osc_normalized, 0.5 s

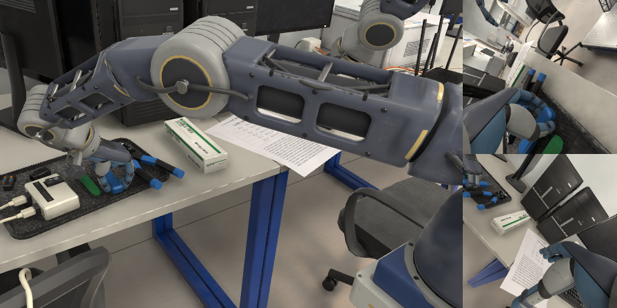R 622 -1 933, 0 0 -100, 100 0 0, 81, tips 13 -10 103, 18 89 104, 3 90 105, -11 90 102. L 773 370 769, 14 1 -99, -4 100 0, 19, tips 13 -23 104, 20 -55 105, 6 -55 105, -8 -34 53. Camera 104 581 1256, 69 -51 -51, -57 -82 6

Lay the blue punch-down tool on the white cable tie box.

[0.000, 0.000, 0.000, 0.000, 0.000, 0.000, -1.00, 0.000, 0.000, 0.000, 0.000, 0.000, 0.000, 0.000, 0.000, 0.000, 0.000, 0.000, 0.000, 0.001, -0.034, 0.185, 0.000, 0.000, 0.000, 0.91, 0.000, 0.000, 0.000, 0.000, 0.000, 0.000, 0.000, 0.000, 0.000, 0.000, 0.000, -0.019]
